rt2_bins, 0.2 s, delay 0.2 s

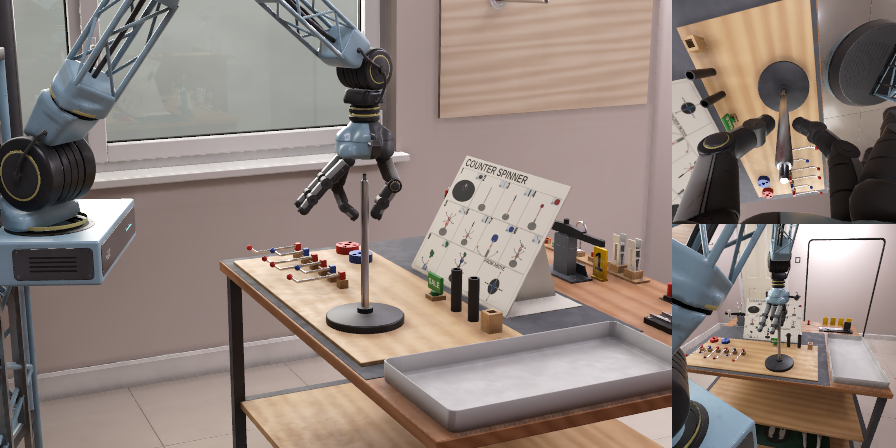R 644 149 242, 0 -1 -100, -99 -14 0, 23, tips 0 -24 176, 30 124 157, 0 22 178, -30 125 157. Base. Camera 564 -1870 702, 1 97 -24, 100 -1 -1

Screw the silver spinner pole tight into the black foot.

0 128 128 128 127 128 129 242 128 131 128 128 128 128 128 125 128 128 128 128 128 128 128
